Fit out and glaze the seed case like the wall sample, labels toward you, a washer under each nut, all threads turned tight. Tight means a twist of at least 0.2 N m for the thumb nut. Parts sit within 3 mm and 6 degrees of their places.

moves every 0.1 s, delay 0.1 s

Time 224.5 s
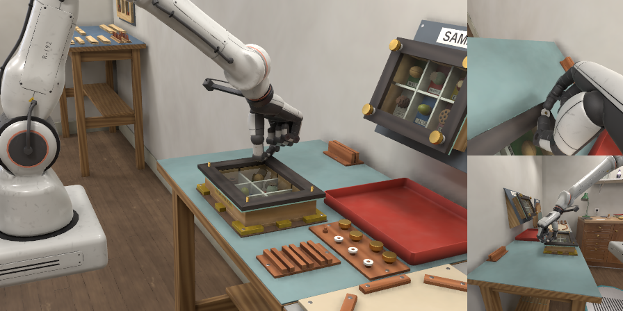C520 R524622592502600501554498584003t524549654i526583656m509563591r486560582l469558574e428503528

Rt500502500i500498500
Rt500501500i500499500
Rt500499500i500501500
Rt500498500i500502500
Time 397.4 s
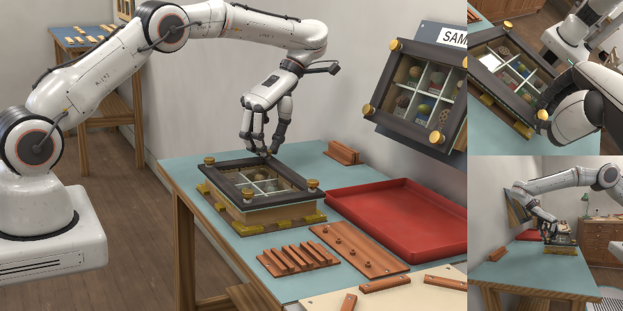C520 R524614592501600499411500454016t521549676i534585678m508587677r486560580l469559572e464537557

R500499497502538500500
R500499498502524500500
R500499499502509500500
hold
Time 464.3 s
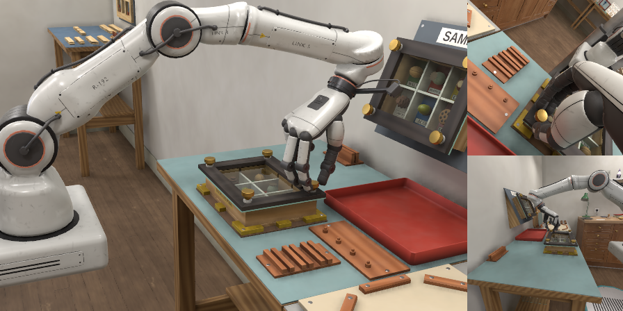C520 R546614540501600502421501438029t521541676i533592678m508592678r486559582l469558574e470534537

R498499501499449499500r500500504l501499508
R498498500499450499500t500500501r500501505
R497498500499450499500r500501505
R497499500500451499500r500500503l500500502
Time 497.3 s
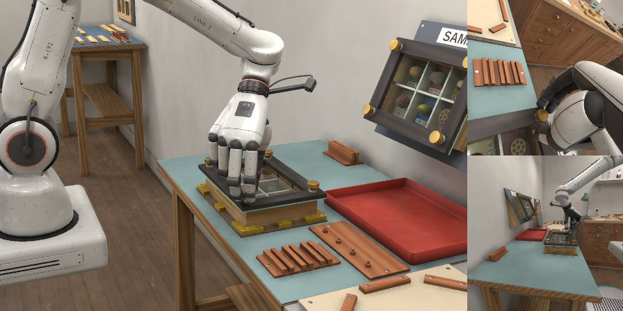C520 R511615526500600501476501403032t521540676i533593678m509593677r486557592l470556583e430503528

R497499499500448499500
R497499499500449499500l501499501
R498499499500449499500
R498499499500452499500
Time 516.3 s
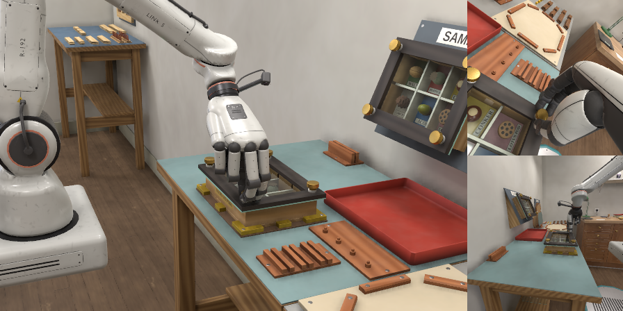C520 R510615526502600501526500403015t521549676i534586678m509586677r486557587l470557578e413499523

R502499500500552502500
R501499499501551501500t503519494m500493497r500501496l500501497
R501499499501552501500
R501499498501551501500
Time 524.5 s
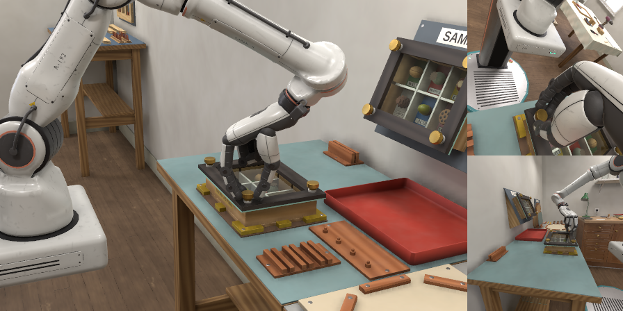C520 R511615525501600501406501533020t521547676i534588678m509587678r485561579l469560572e448511518

R498500502499449500500t500495500i500504500m500505500r500497504l501497503
R498500502499448500500r500496505l500498504
R498499501499448500500t500497500r500497510l501497508
R498499501498448500500t500498501l501499505
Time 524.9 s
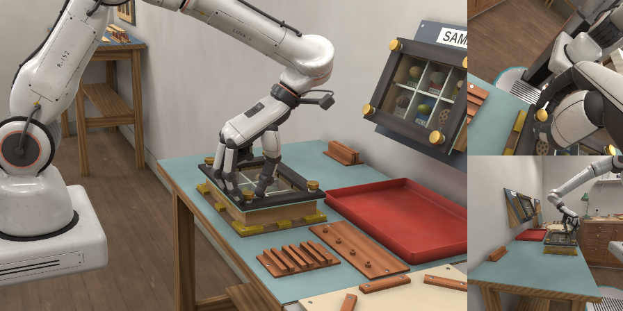C520 R511615526501600502407502463029t521542676i534592678m509592678r486558583l469557575e446510526

R498499501498448500500r500499505
R498499500499448500500r500500503l501500502
R497499500499448500500r500500503l500500502
R497499500499448499500r500500503l500500502
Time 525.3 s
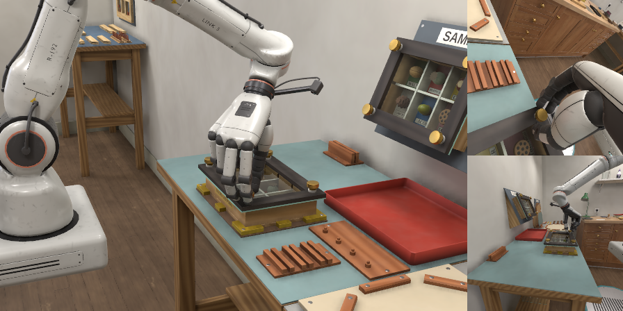C520 R511615526500600501462501408032t521540677i534593678m509593678r486557590l469556580e431504528

R498499500500449499500l500500502
R497499499500449500500l501500502
R497499498500449499500r500500501
R498500498500451499500l501499501
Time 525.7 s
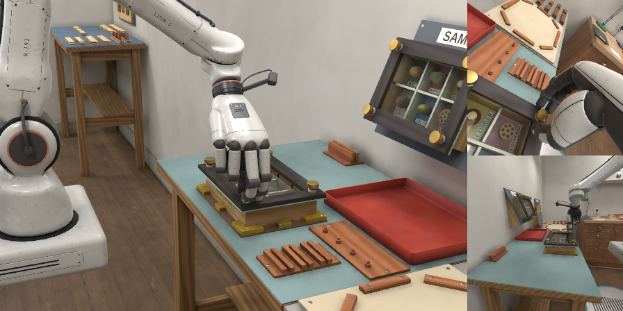C520 R510615526499600500539501408032t521540677i534593678m509593678r486557593l469556583e410499521

R498500499500458499500
R499500499501467499500
R499500499501471499500
R499499499501476499500
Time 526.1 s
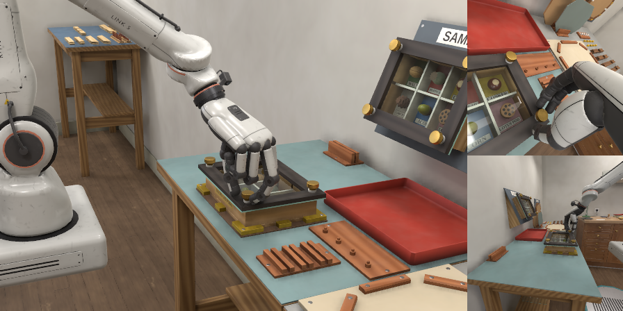C520 R510615526499600500586501449032t521540677i534593678m509593678r486557594l470555584e393499516

R500498499501488498500
R500499499
hold
hold
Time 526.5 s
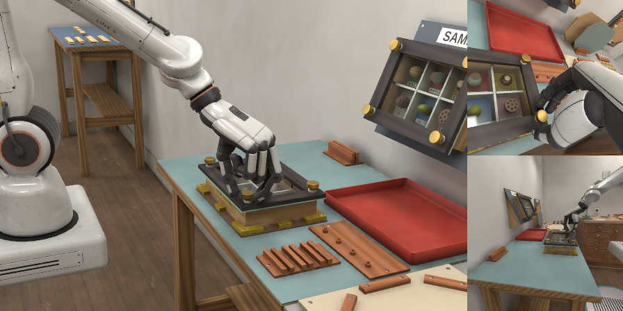C520 R510615526501600500595499470032t521540677i534593678m509593678r486557594l470555584e388499516

R500500499500500500500
Rt501503500i500498500m500499500
R500500500500501500500t501506500i500495500m500496500
R500501500500502500500
R500501500500502500500t500505500i500495500m500496500
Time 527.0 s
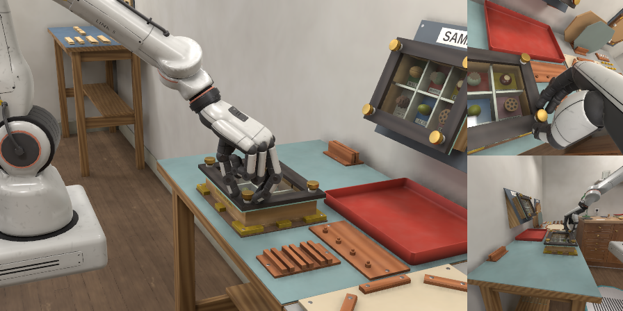C520 R510615525501600500595499469027t521543677i534591678m509592678r486557594l470555584e388499516

R500500499500502500500t500503500i500496500m500496500
R500500500500505500500t500501500i500499500m500499500
R500500500500508500500t500506498i499497499m500499499r500501499l500500499
R499500501500518500500t501512496i498495498m500497498r500500496l501501497
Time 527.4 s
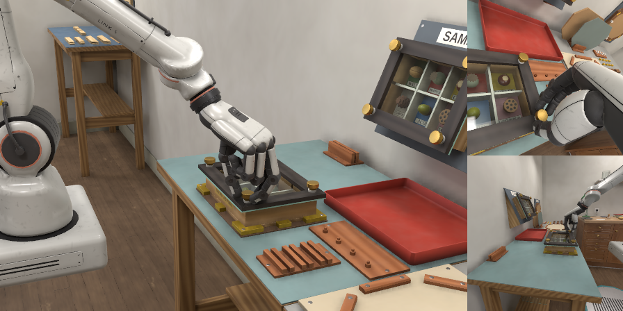C520 R510615525501600500593499464020t522546677i534587678m509587678r486557594l470555584e389499516

R499500501500530500500t502517494i498492497m500493497l501501496
R500499501500538500500t502520493i498489496m500491496r500500496l501501496
R501499501500543501500r500500496l501501496
R501499501500547501500i498488497m499491497r500500496
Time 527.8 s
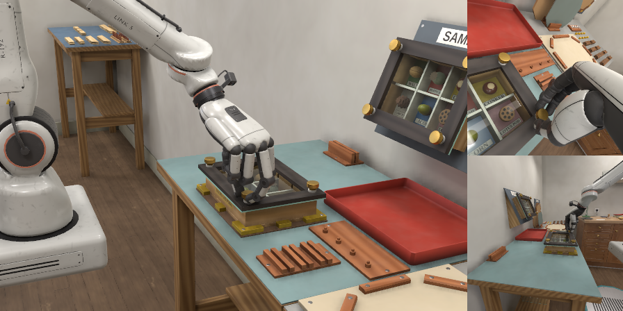C520 R510615526502600501571500430016t522550676i534587678m509587677r486557590l470556580e397498517

R501499500500549501500r500501496l500501497
R501499500500548502500r500501496l500501497
R501499500500548502500
R501499500500549502500i498489496m500494497r500501496l500501497
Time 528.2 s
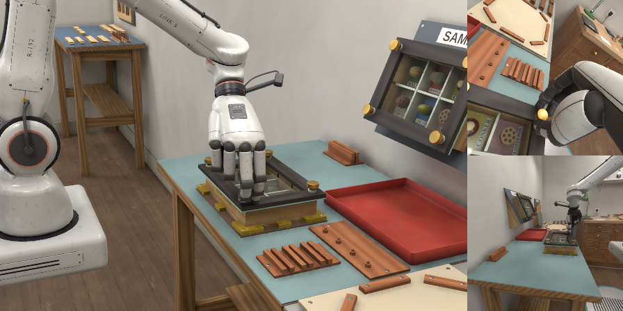C520 R510615526502600501507500400015t521549676i534586678m508586677r486558585l470558576e419500525

R500499499501549501500t502518494i498490496l500501497
R500499499501549501500
R500499499501548501500r499502498
R500499498502548500500t502520494i497489497
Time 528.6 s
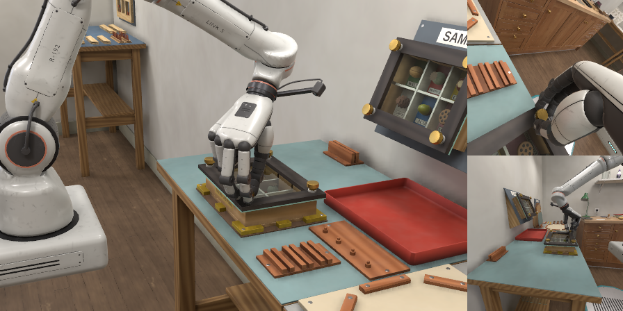C520 R511615526501600499437500423015t521549676i534586678m508585676r486558581l469559573e438507529

R499498498502549500500
R499498498502549500500i498489496r500502499
R499499499502548500500
R499498499502542500500t503517494i498490496m500495498
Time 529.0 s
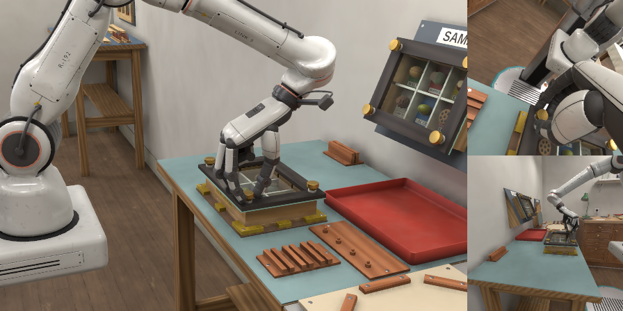C520 R511615525501600499401501486015t520549676i534586678m508585676r486560580l469559572e448512524

R499498500502523500500
R499498500501506500500
Rt506519494m500493498
hold
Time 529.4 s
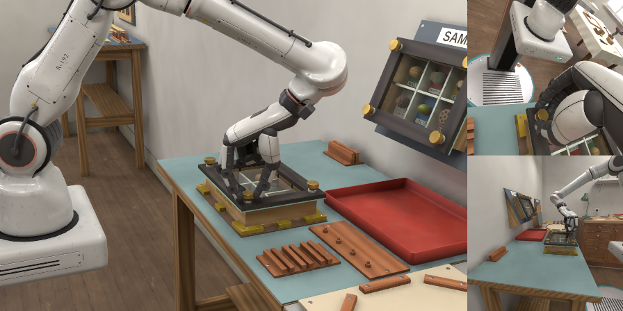C520 R511615525500600499403500526016t519549676i534585677m508586677r486561580l469559572e449512519

R498498501501503499500
R498499501501512499500
R499499500501516500500
R499499500501511500500
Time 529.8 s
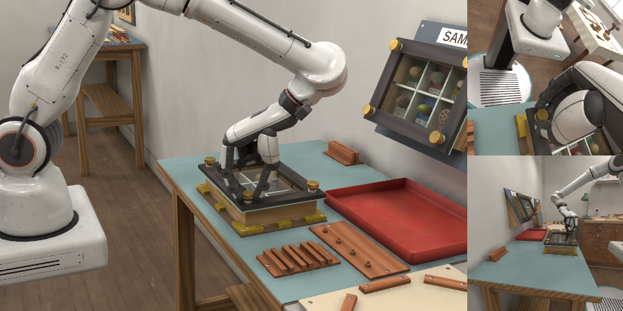C520 R511615525501600500406501533015t520549676i534586677m508585677r486561580l469559572e449512518

hold
hold
R499499501500499499500t504513496i498493498m500496498
R498499501500498499500t501503500i500498500m500499500
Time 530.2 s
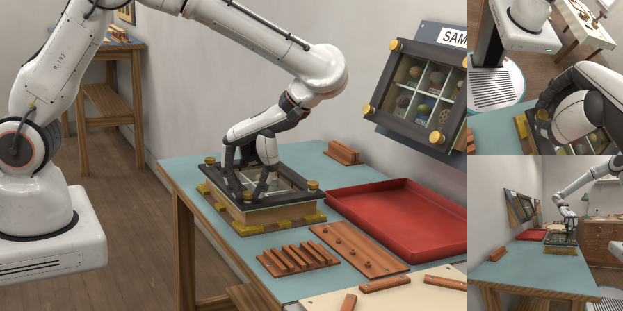C520 R511615525500600500409500542015t520549676i534586677m508586677r486561580l469559572e448512517

R498499501500495500500t500499500i500501500m500501500
R499499501500489500500t500499500i500502500m500502500
R499499501500473500500t500499500i500503500m500503500
R499499501500457500500t500499500i500503500m500503500
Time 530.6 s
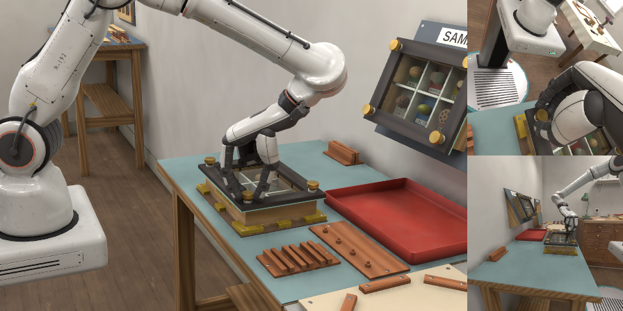C520 R511615525501600501406500533019t520547676i534587678m508587677r486561580l469559572e449512518

R499500502499449500500t500494500i500505500m500505501r500499502l500499502
R498500501499447500500t501493500i499503500r500500505l501496504
R499499501499447500500t502495500i499502500r500498505l501497507
R499498500499447500500m501501500r500497509l501499504
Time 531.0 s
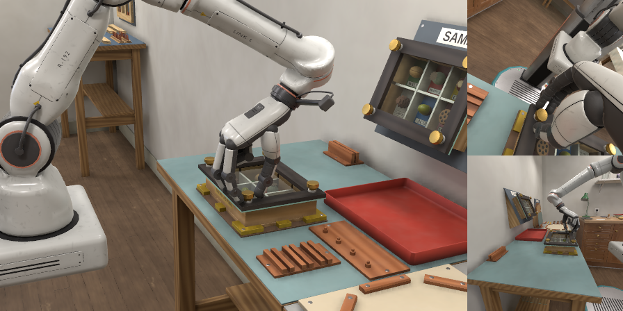C520 R511615526501600501407501464029t520542677i534592678m508592678r486560582l469557574e446510526

R499498500499448499500i500501500l500500503
R498499500499448499500r499501505l500500502
R498499500498448499500r500500503l500500502
R498498500499447500500r500500503l501500502
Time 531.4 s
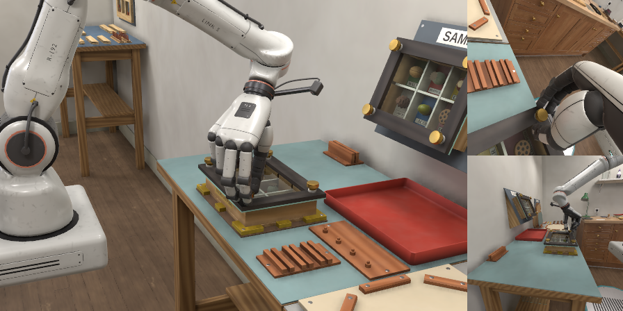C520 R511615526501600502460502408032t521540677i534593678m509593678r486558590l469556580e432504528

R498498500499447500500r500499502l501500502
R498499499500448499500r500499502l501500502
R498499499500449499500l500500503
R498498498500451499500
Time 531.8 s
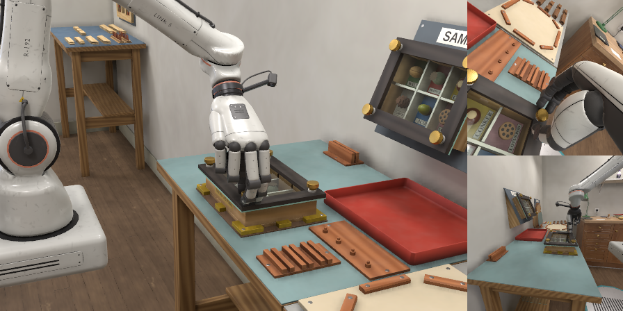C520 R510615526500600501539501408032t521540677i534593678m509593678r486557593l470556582e410499522

R498499499500459498500
R499499499500466498500l501500501
R500499499501470499500
R500499498501475499500
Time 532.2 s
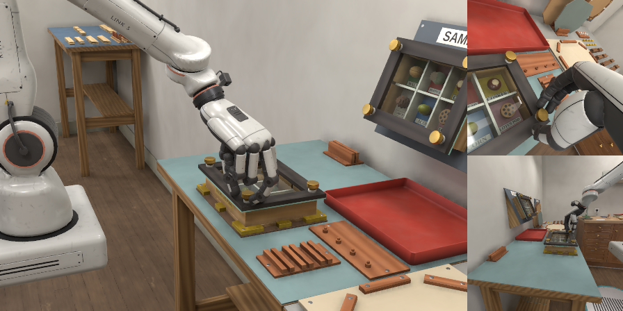C520 R510615526500600500586500449032t521540677i534593678m509593678r486557594l469556584e393499516

R500498498500488499500
R500498499500497499500
hold
hold
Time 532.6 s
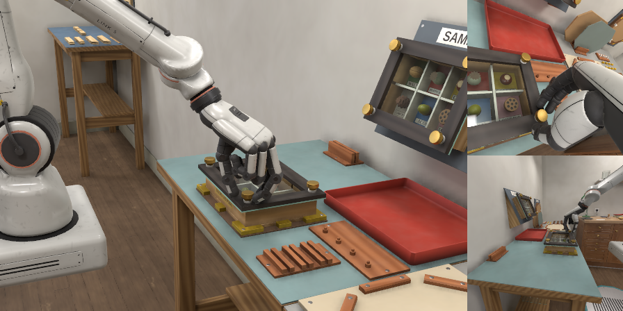C520 R510615525500600500595500470032t521540677i534593678m509593678r486557594l470556585e389499516

hold
hold
R501501500
hold
hold
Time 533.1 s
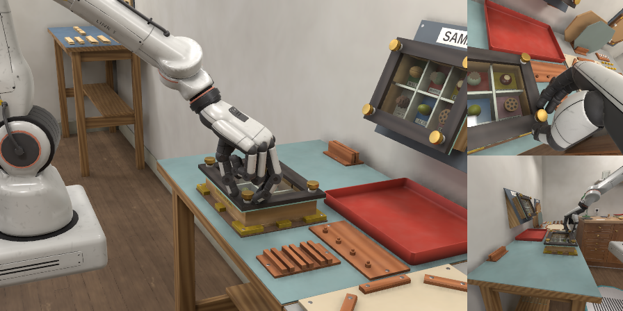C520 R510615525501600500595500469032t521540677i534593678m509593678r486557594l470556585e389499516

hold
R499500499500501500500t500504500i500496500m500496500
R499501500500502500500t500510500i500491500m500495500
R500500500500502500500t500506500i500490500m500495500
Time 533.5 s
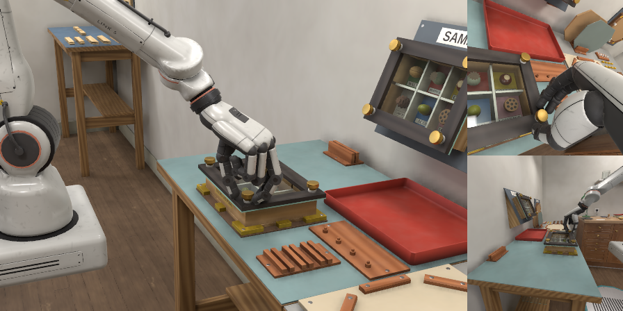C520 R510615525500600500595500468028t521542677i534591678m509591678r486557594l470556585e389499516

R500500500500503500500t500504500i500495500m500495500
R499500500500505500500t500499500i500501500m500495500
R499500500500509500500t501514496i498493498m499494498r500500498l500500498
R499500501500521500500t503529490i497485495m499488494r500500496l500500496
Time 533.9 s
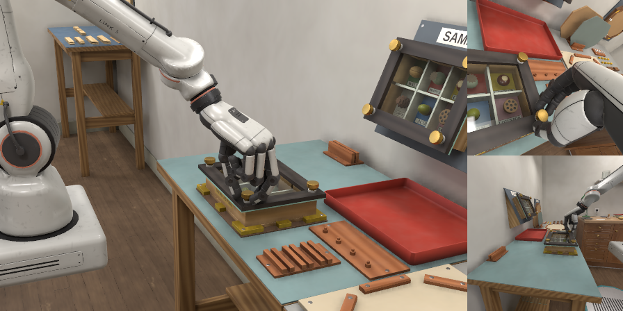C520 R510615525501600500593500462020t521546677i534587678m509587679r486557594l470556585e390499516

R500500501500533500500t505539484i496478492m499483491r500500496l501500496
R500500501500540500500t506536485r500500496l501501496
R500499500500545501500t508535486m499483492r500500496l501501496
R500499500500548502500t510532487i496482493r500500496
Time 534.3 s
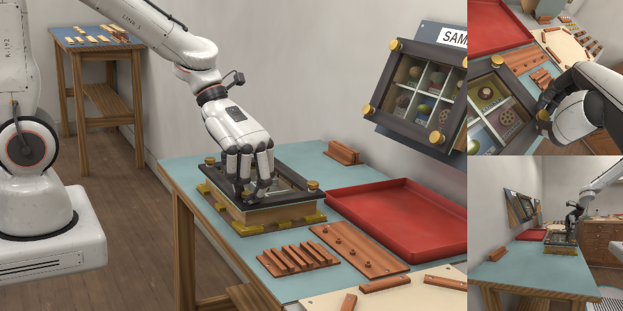C520 R510616526502600501561500421014t516550675i534584678m509587678r486557589l470556580e399498517

R500499500500549502500t512530489i497484494m499483492r500501496l500501497
R499499500500549501500t514527491i497486495m499485493r500501496l500501497
R499499500500550501500t515523493i497488496m499486494r500501496l500501497
R499499499501551502500t517522493r499501496l500501497
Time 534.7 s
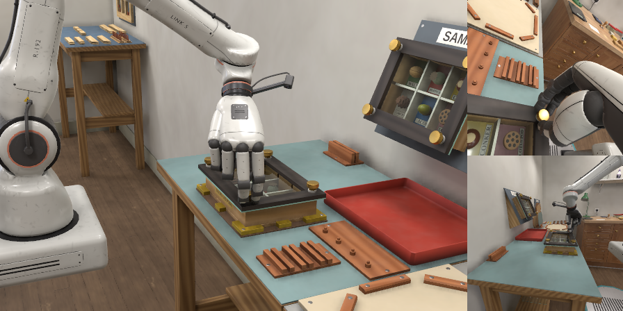C520 R511616526503600500492500400012t513551675i535583678m509587678r486557584l470558576e421501526

R499500499501550502500t517519494i496489496m500487495
R499500500501541502500t518518495i496489496m500489495r499502498l500501498
R501500499501521501500t518515496i496488496m500494498r500502498
Rt515515496i496488496m500493497l500501499
